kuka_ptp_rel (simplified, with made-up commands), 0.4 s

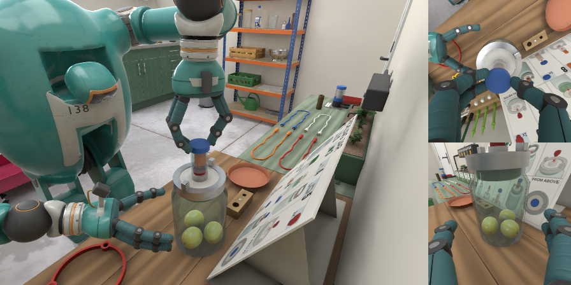R joints 23 51 -51 111 129 5 6, 446 -70 852, 63 75 -18, 77 -64 0, 126, tips 0 -75 145, 12 74 147, -12 74 147. L joints 99 28 -68 73 -88 96 121, 502 -6 1021, 0 0 -100, 56 83 -1, 30, tips 0 23 144, 12 -23 146, -12 -26 146. Torso joints 483. Base. Camera 740 -313 1221, -49 74 -47, 83 56 2

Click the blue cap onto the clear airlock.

R: PTP_REL {A1 8.37, A2 12.70, A3 -5.52, A4 11.03, A5 7.85, A6 7.23, A7 3.48}
L: PTP_REL {A1 -0.20, A2 -0.05, A3 -0.12, A4 -0.07, A5 -0.13, A6 -0.20, A7 -0.10}
L: GRIP(38.0)
L: SET_thumb({thumb_x 0.0, thumb_y 27.5, thumb_z 10.6})
L: SET_index({index_x 0.0, index_y -23.4, index_z 7.3})
L: SET_middle({middle_x 0.0, middle_y -24.4, middle_z 7.3})
